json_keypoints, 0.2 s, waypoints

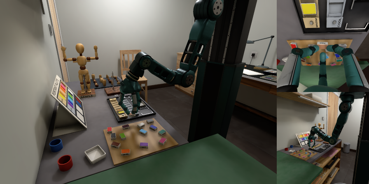R 487 -37 869, 5 22 -97, -75 65 11, 18, tips 0 -21 152, 18 11 152, -8 5 147. Base. Camera 795 501 1215, -50 -78 -37, -84 54 -1
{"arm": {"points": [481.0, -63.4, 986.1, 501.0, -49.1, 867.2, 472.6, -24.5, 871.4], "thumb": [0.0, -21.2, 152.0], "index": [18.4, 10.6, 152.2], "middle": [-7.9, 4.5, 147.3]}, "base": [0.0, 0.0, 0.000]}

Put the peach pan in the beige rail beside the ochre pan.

{"arm": {"points": [482.9, -121.5, 986.0, 497.1, -103.2, 867.7, 479.3, -88.2, 870.1], "thumb": [0.0, -13.0, 148.3], "index": [7.8, 4.9, 146.7], "middle": [-7.7, 4.2, 147.1]}}
